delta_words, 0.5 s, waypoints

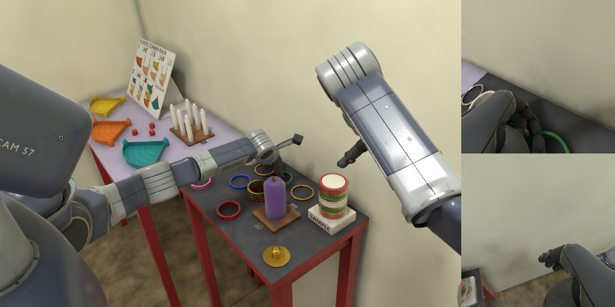R 215 400 508, -15 93 34, 96 21 -16, 96, tips 15 -12 123, 21 106 124, 4 106 125, -13 107 122, -28 104 102. L 81 714 919, 24 97 0, 1 0 -100, 0, tips 18 -37 106, 19 -52 107, 6 -44 72, -10 -40 64, -21 -39 58. Base. Camera 718, -7 55 83, 99 12 0

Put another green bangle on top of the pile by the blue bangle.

R left 1 tipaway 0 L left 54 up 55 near 24 tipaway 0t500498499i500502499m500500494r500499496l501499496 B500501500
